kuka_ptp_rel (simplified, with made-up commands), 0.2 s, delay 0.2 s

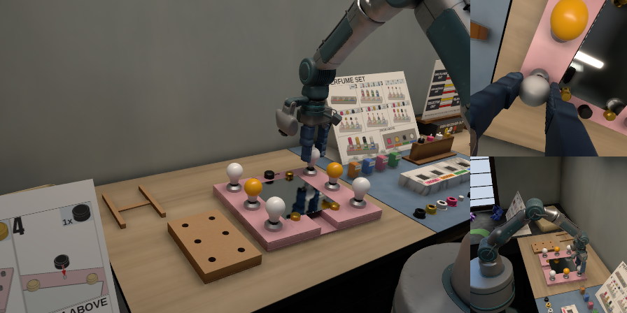R joints 5 42 90 0 49 -17, 635 -57 87, -1 0 -100, -20 98 0, 41. Torso joints 114. Base. Camera -196 572 514, 83 -40 -39, -42 -91 4

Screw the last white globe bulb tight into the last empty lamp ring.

PTP_REL {A1 0.38, A2 1.00, A3 -1.97, A4 -0.01, A5 0.88, A6 25.67}
GRIP(31.5)
